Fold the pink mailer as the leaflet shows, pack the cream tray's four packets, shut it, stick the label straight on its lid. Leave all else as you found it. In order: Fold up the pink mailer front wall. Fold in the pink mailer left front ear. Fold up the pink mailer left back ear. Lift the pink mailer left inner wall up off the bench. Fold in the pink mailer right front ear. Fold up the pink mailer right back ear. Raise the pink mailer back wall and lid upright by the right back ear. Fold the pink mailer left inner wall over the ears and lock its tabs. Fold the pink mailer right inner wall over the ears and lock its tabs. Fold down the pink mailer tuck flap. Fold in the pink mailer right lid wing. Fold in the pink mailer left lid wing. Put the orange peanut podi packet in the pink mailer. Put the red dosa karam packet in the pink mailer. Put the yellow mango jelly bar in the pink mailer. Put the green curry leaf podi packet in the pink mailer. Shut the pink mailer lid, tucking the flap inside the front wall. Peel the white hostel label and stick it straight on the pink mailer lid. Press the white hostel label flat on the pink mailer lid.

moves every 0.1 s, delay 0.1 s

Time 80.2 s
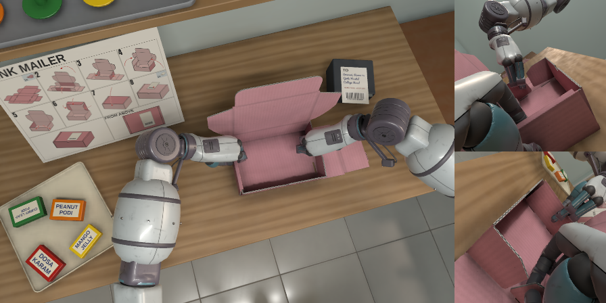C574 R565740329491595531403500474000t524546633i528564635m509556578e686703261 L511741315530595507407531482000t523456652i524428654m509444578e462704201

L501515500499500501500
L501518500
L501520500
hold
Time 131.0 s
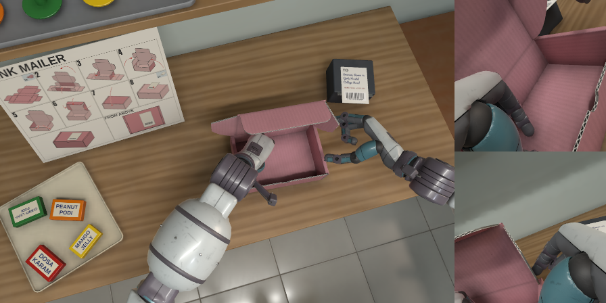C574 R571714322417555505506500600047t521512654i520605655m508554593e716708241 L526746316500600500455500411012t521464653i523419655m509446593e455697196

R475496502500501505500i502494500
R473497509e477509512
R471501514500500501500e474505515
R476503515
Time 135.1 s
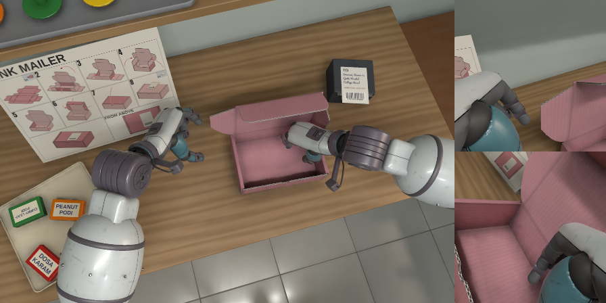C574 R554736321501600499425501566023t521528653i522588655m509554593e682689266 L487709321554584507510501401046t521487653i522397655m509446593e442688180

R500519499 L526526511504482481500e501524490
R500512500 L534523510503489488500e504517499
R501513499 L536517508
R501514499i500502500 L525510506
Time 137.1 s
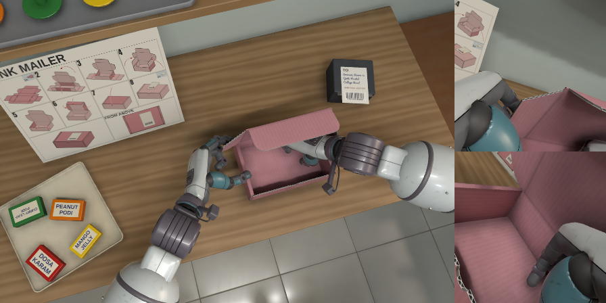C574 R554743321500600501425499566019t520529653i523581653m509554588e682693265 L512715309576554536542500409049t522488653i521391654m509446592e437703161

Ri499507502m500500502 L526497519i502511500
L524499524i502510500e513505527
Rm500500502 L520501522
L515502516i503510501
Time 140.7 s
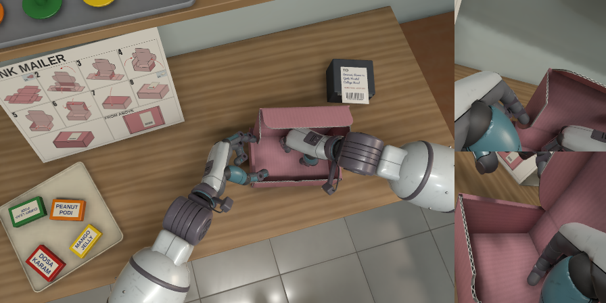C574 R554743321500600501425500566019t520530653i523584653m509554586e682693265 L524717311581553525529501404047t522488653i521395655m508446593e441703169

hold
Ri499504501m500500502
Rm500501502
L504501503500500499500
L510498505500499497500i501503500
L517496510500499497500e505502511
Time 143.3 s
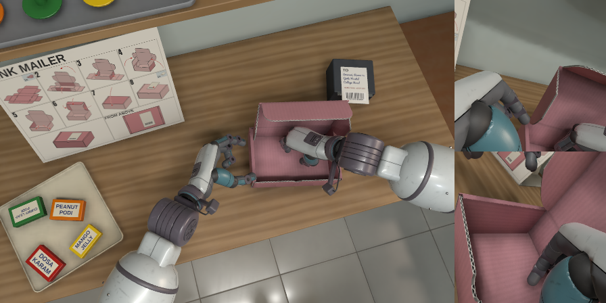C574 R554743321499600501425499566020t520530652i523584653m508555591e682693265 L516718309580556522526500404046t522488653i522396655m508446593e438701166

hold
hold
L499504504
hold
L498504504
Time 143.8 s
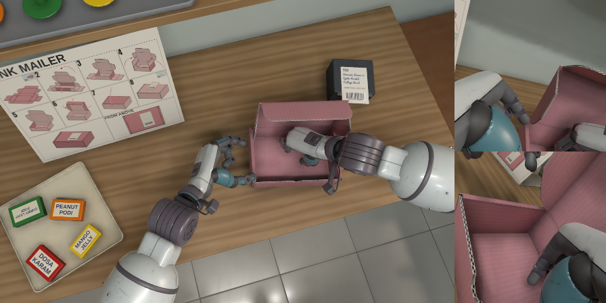C574 R554743321499600501425499566020t520530652i523584653m508555591e682693265 L516718310580556522526500404046t522488653i522396655m508446593e438701166

hold
L499502502
hold
R500505499 L493500495500500501500t500501500i500499500
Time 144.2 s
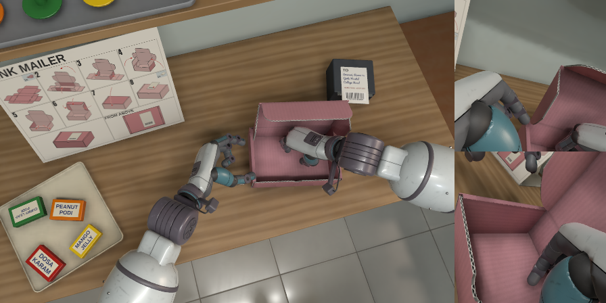C574 R554743321500600501425499566020t520530652i523584653m508555591e682693265 L516719310580556522526500404046t522488653i522396655m508446593e439701166

R500482497 L477494478
R501458493e504479504 L461489464499501503500
R501441485t501499501m500500501e506471504 L451487461499502506500e481478458
R505445473i500501500e510475501 L447488467499503509500e485478464
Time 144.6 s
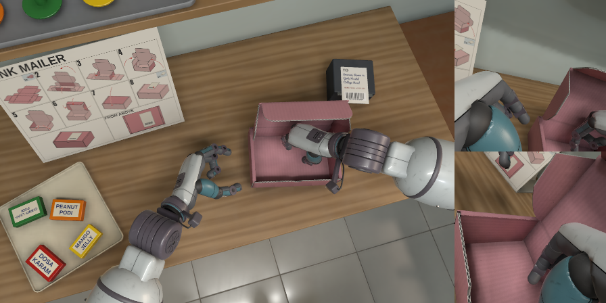C574 R554733319500600500425500566022t521529653i522587654m508555592e683689266 L504716300578559521526500403047t521488653i522396655m508446593e434698156

R510460461m500500501e516483497 L443492479499504512500e491482476
R519474457500499501500t500497500i499503500e527489492 L441497488498505514500e495487486
R534480465501498502500t500494500i499506500e542492484 L440498491497505515500e496487493
R548482476501497503500t500490500i499509500e554493476 L440498491497505515500e496487496
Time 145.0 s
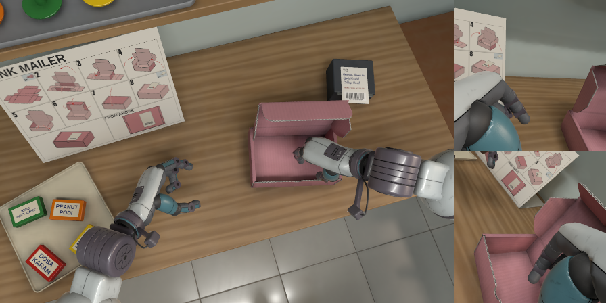C574 R560716303499600502424498565025t521527653i522589654m508555593e690681264 L480714292567572516520503402047t521488653i522396655m508446593e429690145

R557484487501496504500t500489500i499511500e560493469 L440496491498505516500e497488498
R561485495502496505500t500488500i500511500e562493463 L440498491498505516500e498490500
R562485498502496505500t500489500i500511500e560492458 L440498492498505516500e498489502
R562487498502496504500t500489500i500511500e557491455 L440500492498505516500
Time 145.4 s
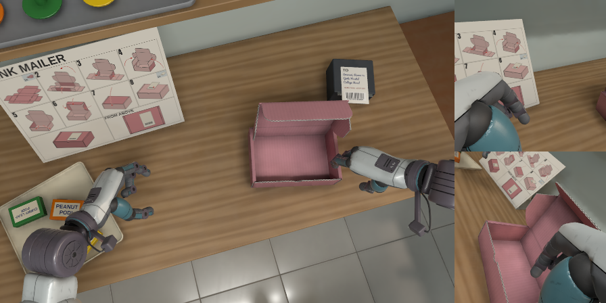C574 R584709298492600506422490561045t521513654i521602655m508555593e714678252 L453713288550586510512504401047t521488653i522396655m508446593e428686143

R562487498502496504500t500489500i500511500e555489451 L440501492498505516500
R561486498503495505500t500488500i500511500e550487449 L440505492498505516500
R561486498503495505500t500488500i500511500e547486446 L441509491498505516500
R552488498502496504500t500489499i500511499 L442514492498504516500
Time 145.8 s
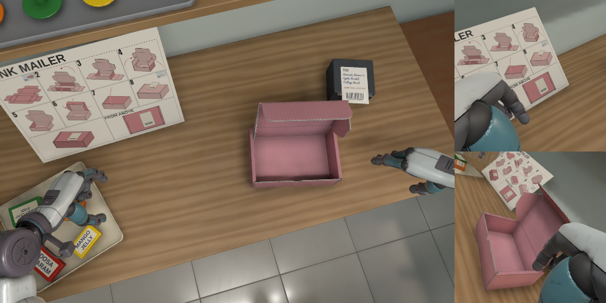C574 R609703297485598511419482555067t521499654i521617655m508555593e737674231 L427715284531595505503504400047t521488653i522396655m508446593e428682145

R529493500 L443518492498504516500
R509499501 L443523493498504516500
L442526494498504515500
L452523494498504513500
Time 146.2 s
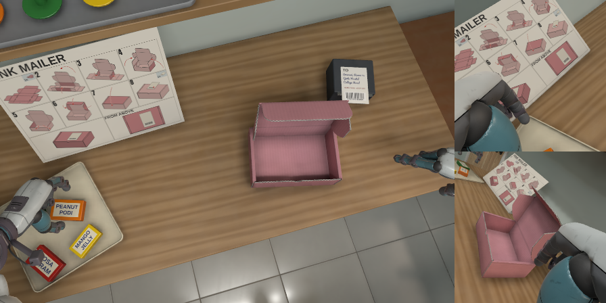C574 R619700296482598512418479553079t521491653i521626654m508555593e747670219 L401722280509600501496502400047t521488653i522396655m508446593e428682147

L475512496499502508500
L494502499
hold
hold
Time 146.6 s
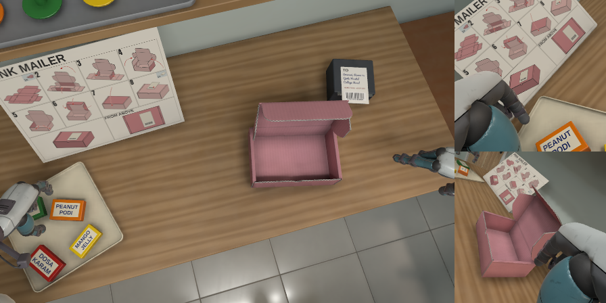C574 R619700296482598511418479553080t521490653i521626654m508555593e747670219 L391727279501600500493500400047t521488653i522396655m508446593e429683150

hold
hold
R499500499 L500500499
R499499498
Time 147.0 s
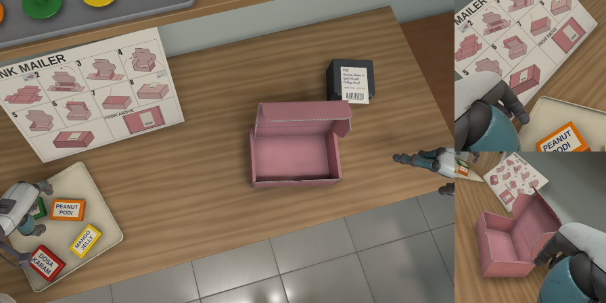C574 R619701296483598511418479553080t521490653i521626654m508555593e747670219 L391727279500600500493500400047t521488653i522396655m508446593e429683150

L501499499
R500499499
hold
hold
hold
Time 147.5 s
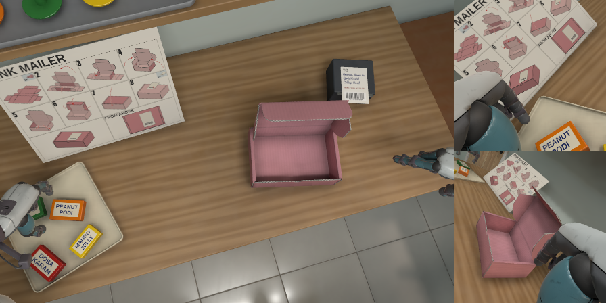C574 R619700296482598511418479553080t521490653i521626654m508555593e747670219 L391727279500600500493500400047t521488653i522396655m508446593e429683149

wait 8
L509520504500499500500e500503497
L518539507500498500500t500498500i500502500
L516544506t500495500i500505500
L507533503
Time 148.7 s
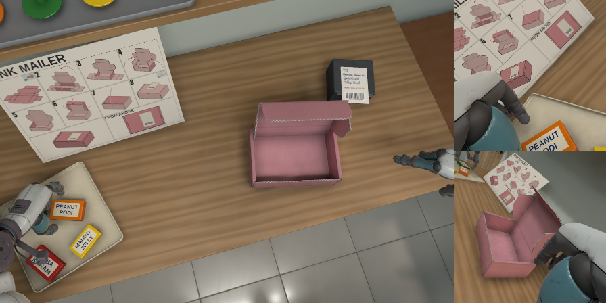C574 R619700296482598511418479553080t521490653i521626654m508555593e747670219 L396737280500600500495500400046t521488653i522397655m508446593e429685149

L502521500t500496500i500505500
L501513499t500496500i500505500
L500505500t500496500i500505500
Lt500496500i500505500
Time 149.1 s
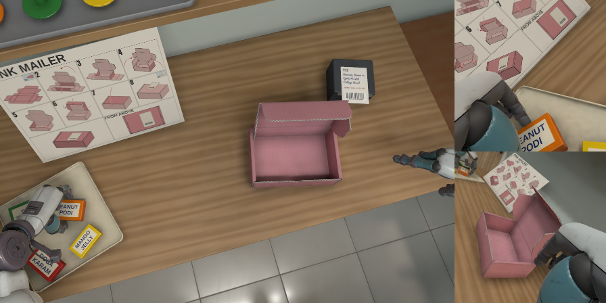C574 R619700296482598511418479553080t521490653i521626654m508555593e747670219 L397745280500600500495500400038t522482653i522403655m508446593e430689148

Lt500496500i500505500
Lt500496500i500505500
Lt500500499i500501500
L500501499t500496499i500504499m500500498
Lt501492499i501508499m501501496
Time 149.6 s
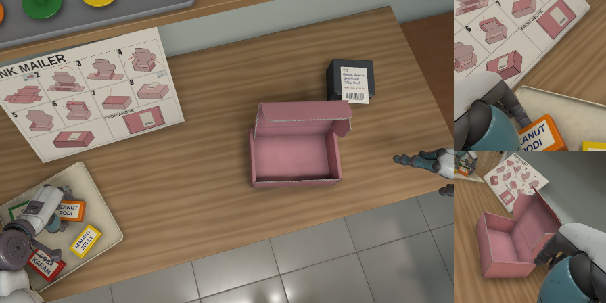C574 R619700296482598511418479553080t521490653i521626654m508555593e747670219 L397745281500600500495500400033t521479653i522406655m508446593e430689148

Lt501490499i501510499
Lm500500496
Lt500489499i501511499m500500496
Lm500500496
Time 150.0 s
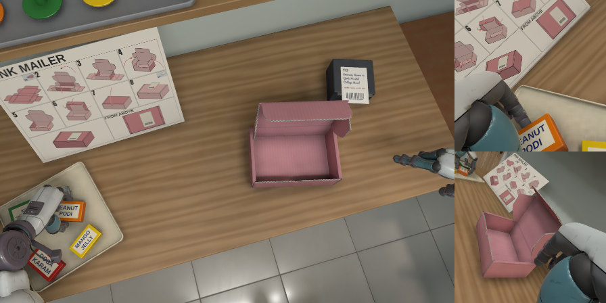C574 R619700296482598511418479553080t521490653i521626654m508555593e747670219 L397746280500600500495500400031t522478653i522408655m509446589e430689148

Lm500500496
L500500500
Lm500500496
L500499500
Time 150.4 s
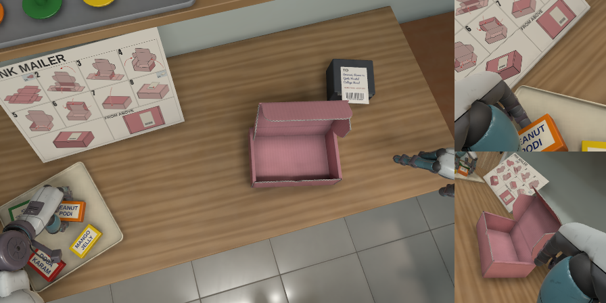C574 R619700296482598511418479553080t521490653i521626654m508555593e747670219 L397745280500600500495500400031t521478653i522408655m509446584e430689148

Lt501489499m500500497
Lm500499498
L500500500
Lm500498498
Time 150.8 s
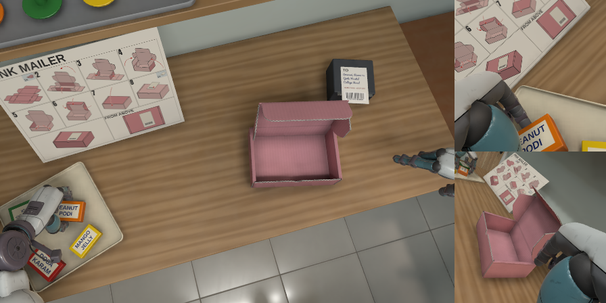C574 R619700296482598511418479553080t521490653i521626654m508555593e747670219 L397745280500600500495500400031t521478653i522408655m509446580e430689148

hold
hold
L500494500
L501485500
L507464499500499500500
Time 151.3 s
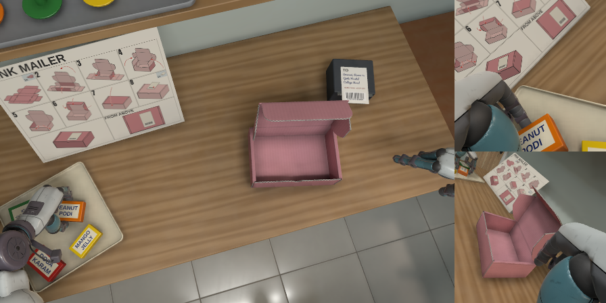C574 R619700296483598511418479553080t521490653i521626654m508555593e747670219 L397745280500600500495500400032t521478653i522408655m509444578e430689148

L516447499e495480493
L531444498e495480489
L546455497500499500500e495483487
L557468497
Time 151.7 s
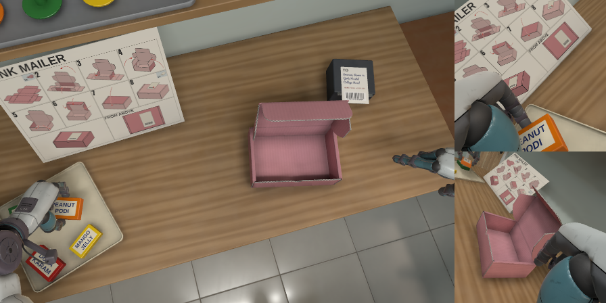C574 R619700296483598511418479553080t521490653i521626654m508555593e747670219 L404726280500600500496500400032t521478653i522408655m509444578e428682145

L562476497499499500500
L565482498499499499500
L566488498500499499500
L567494497500498499500e500498500
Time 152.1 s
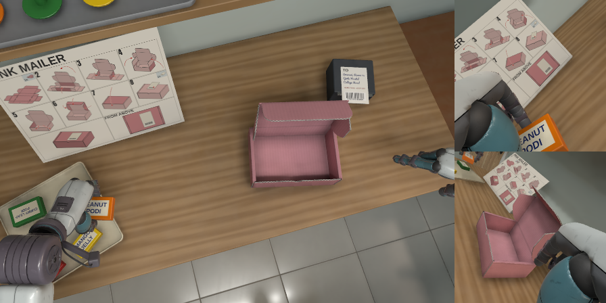C574 R619700296482598511418479553080t521490653i521626654m508555593e747671219 L429715279499600500498500400032t521478653i522408655m509444578e427679141

L567497497e501499506
L567499497500499499500e502501511
L567501497500499499500e503504515
L567500498500499499500e504504519
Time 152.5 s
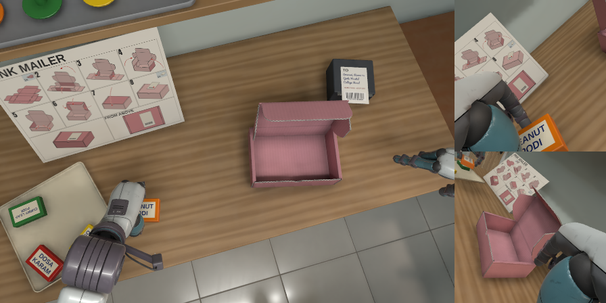C574 R619700296483598511418479553080t521490653i521626654m508555593e747670219 L458713277499600500500500400032t521478653i522408655m509444578e427679142

L567500498500499499500e505505523
L567500499500499500500e507506529
L567501500499499500500e510508536
L567501505499499499500e513508542
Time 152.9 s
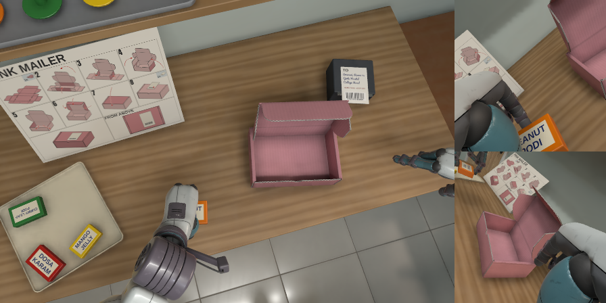C574 R619700296483598511418479553080t521490653i521626654m508555593e747670219 L486713276500600501503501400032t521478653i522408655m509444578e429681152

L566503510e517509547
L565504516e522509553
L564505520e527509556
L563505522e531508556
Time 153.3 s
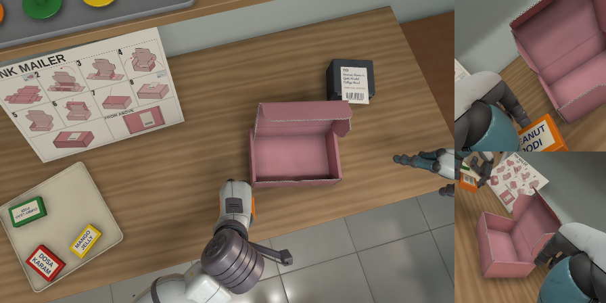C574 R619700296483598511418479553080t521490653i521626654m508555593e747670219 L515714279500600500504500400032t521478653i522408655m509444578e437685172

L563506523e535507555
L563506523e538507553
L562505522e540506550
L557504521e539504544
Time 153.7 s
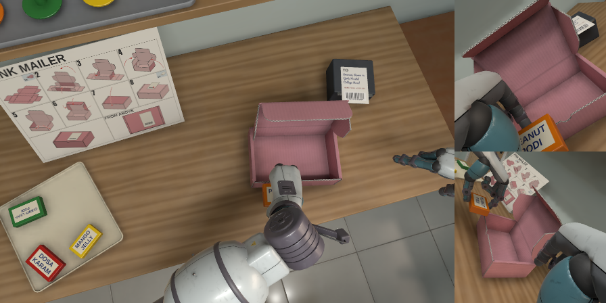C574 R619700296483598511418479553080t521490653i521626654m508555593e747670219 L542717289500600499504499400032t521478653i522408655m509444578e451688195

L549504518e535503536
L529503510
L509501503
hold
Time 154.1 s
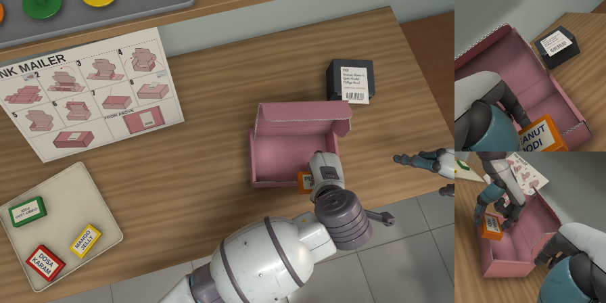C574 R619700296483598511418479553080t521490653i521626654m508555593e747670219 L562718296500600499503499400032t521478653i522408655m509444578e466689210

hold
hold
hold
L501500501
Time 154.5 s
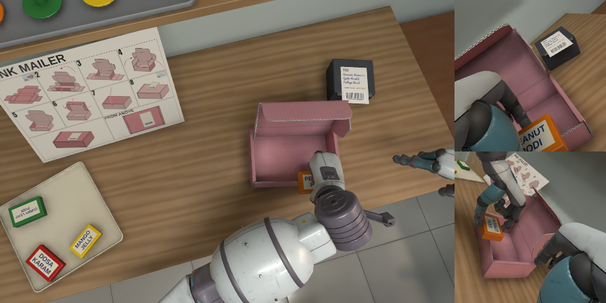C574 R619700296483598511418479553080t521490653i521626654m508555593e747670219 L561718296500600500503500400032t521478653i522408655m509444578e466689210

hold
hold
hold
hold
hold
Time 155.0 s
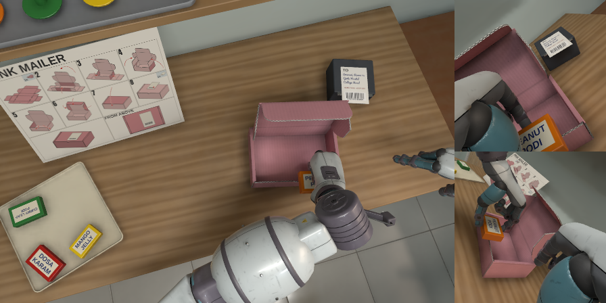C574 R619700296482598511418479553080t521490653i521626654m508555593e747670219 L562718296500600500503500400032t521478653i522408655m509444578e466689210

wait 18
L503505519
L506511538
L508517545e522502518
L507521542
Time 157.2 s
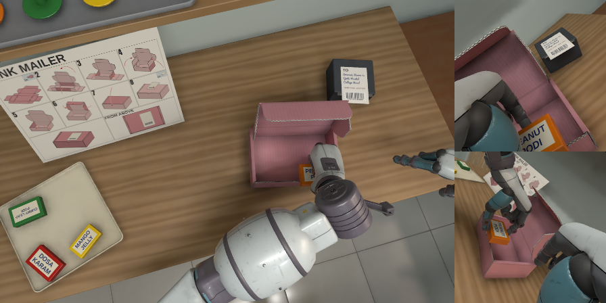C574 R619700295483598511418479553080t521490653i521626654m508555593e747670219 L563720303500600499503499400032t521478653i522408655m509444578e470690214

L504529530
L502537517
L500537508
L499530504e501514496
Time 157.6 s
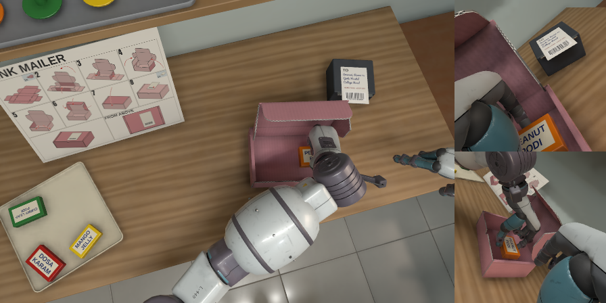C574 R619700296483598511418479553080t521490653i521626654m508555593e747670219 L565733317500600499503499400032t521478653i522408655m509444578e477695218

L500523503e500509497
L500518502
L501513500
L500506500t500492499i501508499
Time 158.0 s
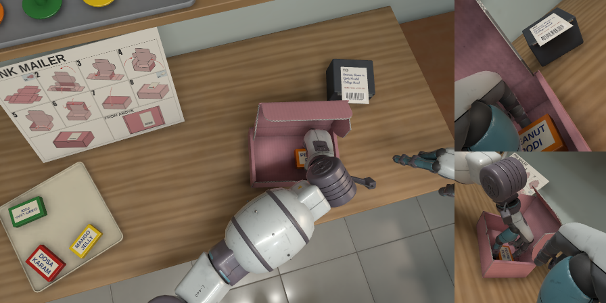C574 R619700296483598511418479553080t521490653i521626654m508555593e747670219 L565743318500600499503499400032t521478653i522408655m509444578e478700217

L500502500t500497500i500503500
Lt500501500i500499500
L500500500
Lt500501500i500499500
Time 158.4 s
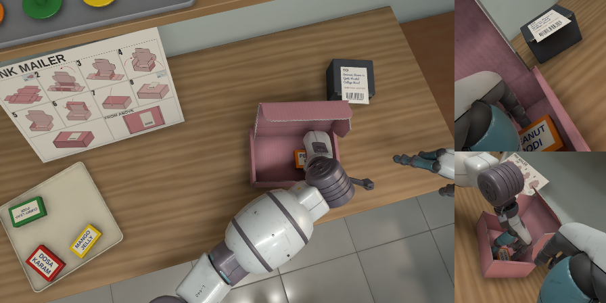C574 R619700296482598511418479553080t521490653i521626654m508555593e747670219 L565745318500600500503500400033t521479654i521407655m509444578e478701216

hold
Lt500503500i500497500
Lt500507500i500493500m500501504
Lt500509500i500491500m500502509
Lt500506500m500502509
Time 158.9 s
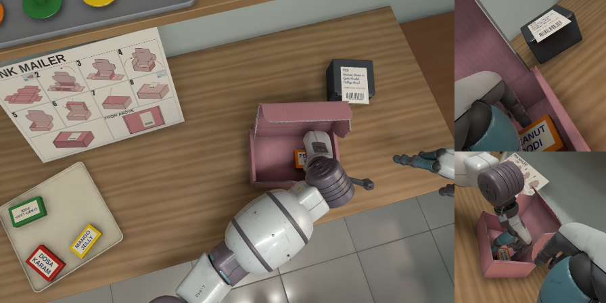C574 R619700296482598511418479553080t521490653i521626654m508555593e747670219 L565745318500600500503500400041t521484654i521401655m509445581e478701216

Lt500502500m500501509
Lm500500506
hold
Lm500499502
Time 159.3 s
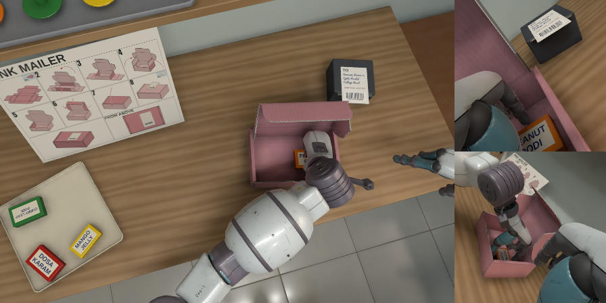C574 R619700296482598511418479553080t521490653i521626654m508555593e747670219 L565745318500600500503500400046t521488654i521396655m509446591e478701216

hold
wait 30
L500484498
L500466495t500501500i500499500
L499452490e493476503
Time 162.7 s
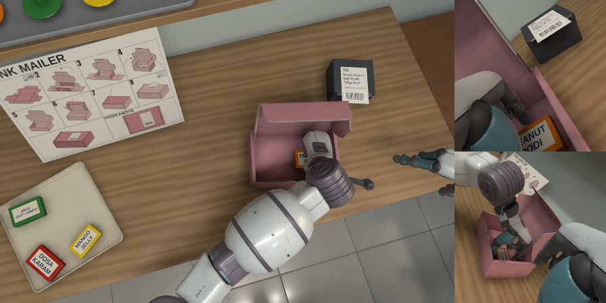C574 R619700296482598511418479553080t521490653i521626654m508555593e747670219 L565743318500600500503500400047t521488654i521396655m509445593e478700216

L498450481e489474500
L495456465e481480491
L489469452e474488482
L472481452e465493471
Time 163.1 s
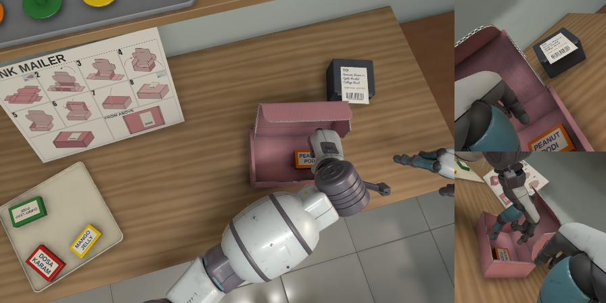C574 R619700296482598511418479553080t521490653i521626654m508555593e747670219 L564723309500600500503500400048t521488654i521396655m509445593e472691215

L456488460e459494462
L445493469e457494456
L441494474499500500500
L439495476
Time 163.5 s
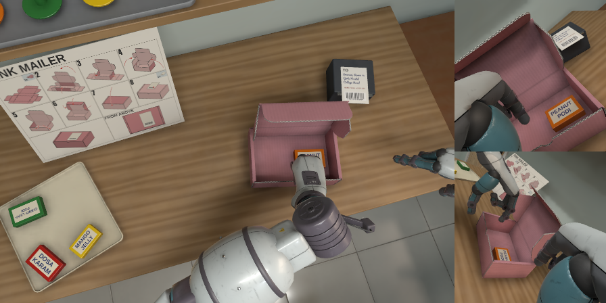C574 R619700296482598511418479553080t521490653i521626654m508555593e747670219 L548717292500600501503501400048t521489654i521396655m509445593e456688201

L440495477e465493449
L440495477e468491448
L440495478e471490447
L439496479499502500500e474491445
